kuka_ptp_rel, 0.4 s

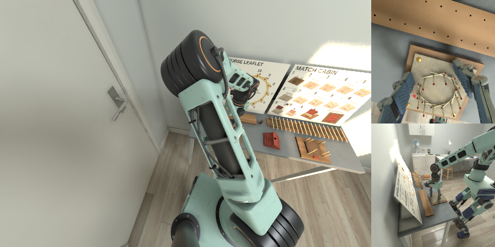R joints -67 52 -63 114 59 55 106, 447 140 41, 0 -1 -100, 72 -69 0, 73. Torso joints 327. Camera -19 168 650, 48 26 -84, 47 -88 0

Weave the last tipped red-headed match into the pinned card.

PTP_REL {A1 0.01, A2 -0.02, A3 -0.02, A4 -0.08, A5 -0.09, A6 0.06, A7 0.09}
GRIP(100.1)
